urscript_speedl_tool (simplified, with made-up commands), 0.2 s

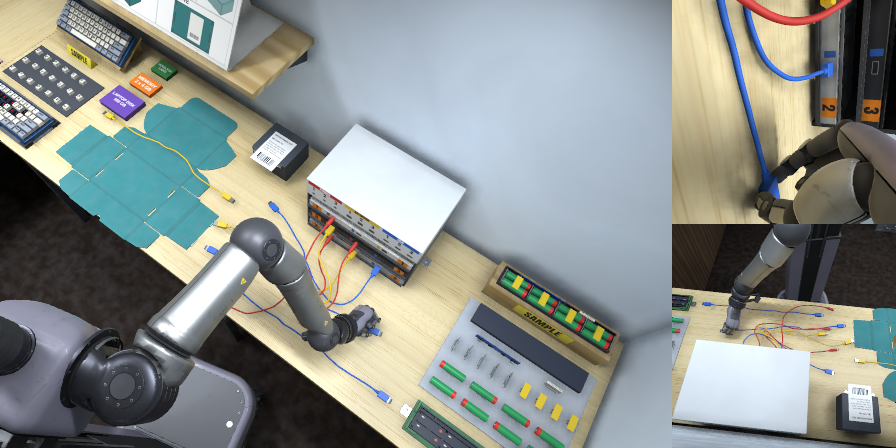R 145 1119 277, 51 83 -24, 42 0 91, 3, tips 13 29 103, 13 53 104, 6 36 60, -8 34 53. Base. Camera 1130, 5 89 45, 100 -5 0

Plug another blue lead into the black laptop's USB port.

speedl(in_tool([0.000, 0.000, 0.000, 0.00, 0.00, 0.00]), a=5)
rq_move(255)
set_thumb([0.006, 0.024, -0.008])
set_index([0.007, -0.026, -0.009])
set_middle([0.000, 0.000, -0.013])
set_ring([0.000, 0.000, -0.006])
set_base([0.000, 0.000, 0.00])
